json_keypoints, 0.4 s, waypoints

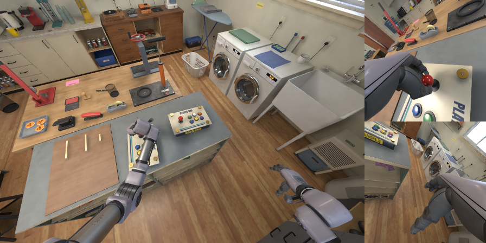R 398 -420 194, 0 0 -100, 100 0 0, 96, tips 15 -12 123, 26 105 124, 5 106 125, -16 106 122, -40 102 103. L 549 382 106, 0 0 -100, -32 -95 0, 26, tips 15 -27 124, 23 -70 125, 5 -67 125, -11 -40 61, -27 -38 56. Base. Head 11 57. Camera 228 14 855, 53 11 -84, 20 -98 0
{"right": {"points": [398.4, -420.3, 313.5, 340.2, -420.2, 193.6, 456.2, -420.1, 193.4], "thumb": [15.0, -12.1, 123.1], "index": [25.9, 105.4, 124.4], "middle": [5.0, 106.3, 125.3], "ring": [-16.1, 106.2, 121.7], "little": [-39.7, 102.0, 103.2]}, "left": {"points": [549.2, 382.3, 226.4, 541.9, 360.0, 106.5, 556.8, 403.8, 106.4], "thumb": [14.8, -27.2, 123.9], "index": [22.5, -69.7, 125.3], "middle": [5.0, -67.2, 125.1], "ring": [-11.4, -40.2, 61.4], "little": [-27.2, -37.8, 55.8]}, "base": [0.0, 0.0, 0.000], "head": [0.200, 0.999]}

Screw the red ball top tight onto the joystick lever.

{"right": {"points": [398.4, -420.6, 313.7, 340.4, -420.5, 193.7, 456.4, -420.5, 193.7]}, "left": {"points": [550.4, 381.7, 227.5, 535.9, 375.8, 107.5, 564.8, 388.3, 107.5], "thumb": [17.1, -45.3, 118.5], "index": [21.6, -59.8, 123.3], "middle": [5.0, -56.6, 121.2], "ring": [-11.5, -41.3, 57.2], "little": [-27.2, -38.9, 52.8]}, "base": [0.3, 0.0, 0.000], "head": [0.197, 1.000]}
